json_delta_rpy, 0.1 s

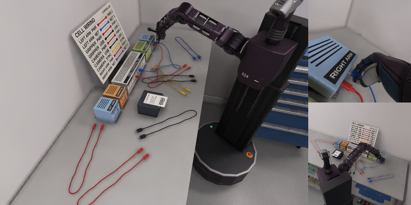R 70 -747 54, 10 -18 -98, -84 -54 1, 10, tips 12 25 105, 21 49 106, 6 48 105, -9 36 47, -18 35 43. Base. Camera 993 237 831, -45 -51 -73, -74 67 0

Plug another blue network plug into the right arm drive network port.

{"arm": {"position": {"x": 0.7, "y": -1.0, "z": 0.1}, "grip": 0.00}}
